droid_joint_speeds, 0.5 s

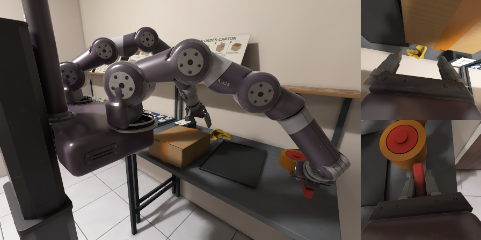R joints 57 71 29 38 -109 -47 -121, 502 -585 78, 73 15 -66, 19 -98 -1, 26. L joints -37 55 6 85 103 -20 -71, 561 -93 163, 57 0 -82, -1 100 -1, 94. Torso joints 791. Base. Camera -195 -563 456, 74 60 -30, 64 -77 2

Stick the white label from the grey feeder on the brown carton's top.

[-0.04, 0.46, -0.35, -0.25, -0.24, 0.02, 0.29, 0.83, 0.00, -0.01, 0.01, 0.00, -0.01, 0.00, 0.01, 0.00, 0.000, 0.000, 0.000, 0.000]
